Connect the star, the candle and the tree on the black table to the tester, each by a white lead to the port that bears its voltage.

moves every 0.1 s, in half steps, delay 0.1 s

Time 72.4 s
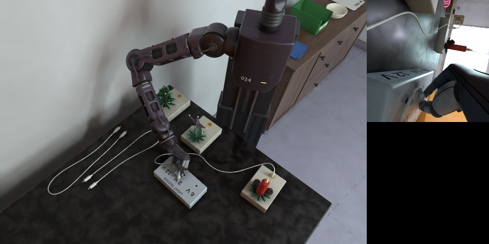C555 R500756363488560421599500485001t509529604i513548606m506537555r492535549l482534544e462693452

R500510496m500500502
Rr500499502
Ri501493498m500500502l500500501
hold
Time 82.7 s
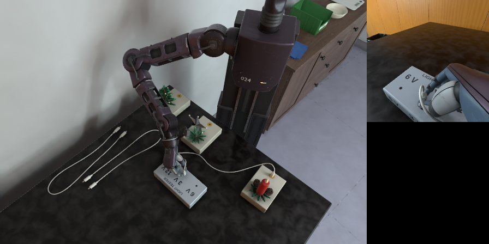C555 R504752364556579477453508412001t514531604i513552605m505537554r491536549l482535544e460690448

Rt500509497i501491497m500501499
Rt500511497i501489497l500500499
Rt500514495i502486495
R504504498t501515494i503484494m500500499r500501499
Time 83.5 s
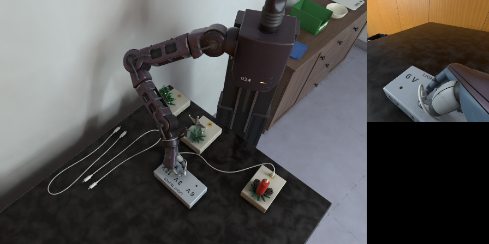C555 R504752363556579477453508412000t514532604i513551605m505538553r492536547l482535543e460690448

R502512500
hold
hold
R502510502
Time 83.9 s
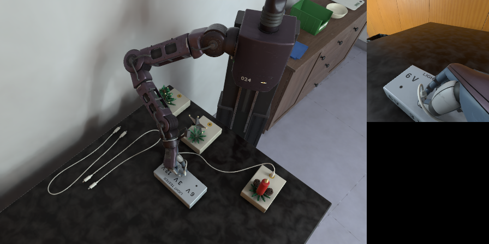C555 R504753363556579477453508412000t514532604i513551605m505538553r492536547l482535543e460691448

hold
hold
R502512502t501523489i504476489
R502514502t502525488i505474488
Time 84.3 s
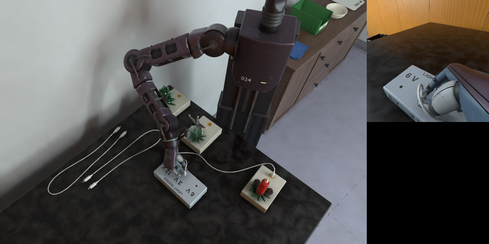C555 R504753363556579476453507412000t515532604i514551605m505538553r492536547l482535543e460691448

R502514504i505474487
R502516504
R501518506i505474487
R501518506t501525487
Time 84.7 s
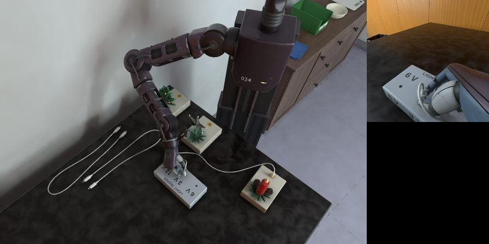C555 R504754364556579476453507412000t516533604i513551605m505538553r492536547l482535543e460691448

hold
hold
hold
R506516505t500528485i505470484
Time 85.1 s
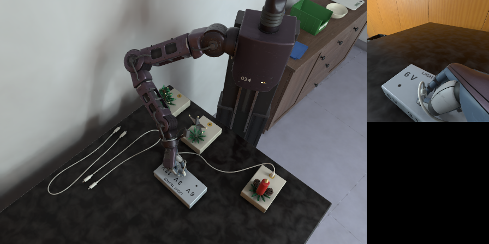C555 R503754364556579476453507412000t518534603i514552605m505538553r492536547l482535543e460691449

R508518505t500528484i506469483
R507518507
R507518507
R507520509
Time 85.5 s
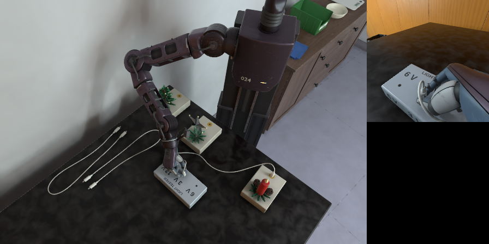C555 R504754364556579476453507412000t519534603i513552605m505538553r492536547l482535543e461691449

hold
hold
hold
Rt499519490i505475486
